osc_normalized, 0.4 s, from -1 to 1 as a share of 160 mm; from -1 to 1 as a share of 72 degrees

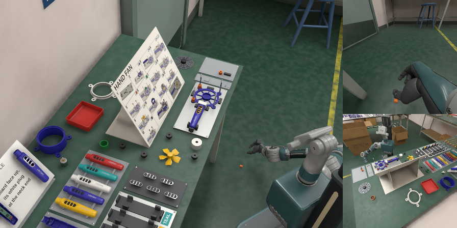R 561 -271 174, 49 36 -79, 59 -81 0, 17, tips 15 25 124, 15 69 125, 6 43 74, -10 40 66, -22 39 60. Base. Camera -401 962 1963, 57 -39 -72, -52 -85 5

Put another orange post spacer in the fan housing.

[0.000, 0.001, -0.224, 0.000, 0.000, 0.000, 0.66, 0.000, 0.000, 0.000, 0.000, 0.000, 0.000, 0.000, 0.000, 0.000, 0.000, 0.000, 0.000, 0.000, 0.000, 0.000, 0.000, 0.000, 0.000]
